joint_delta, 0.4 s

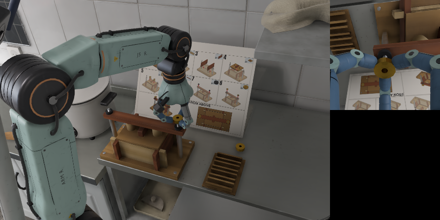R joints 3 -10 105 1 74 -74, 356 -18 170, 0 0 -100, 33 94 0, 24, tips 0 -21 132, 17 9 132, -17 10 132. Torso joints 123. Base. Camera -167 -479 774, 56 54 -63, 64 -76 -9

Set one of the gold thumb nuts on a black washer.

R497502511495490504485t500504498i494497497m505497497 B500500500
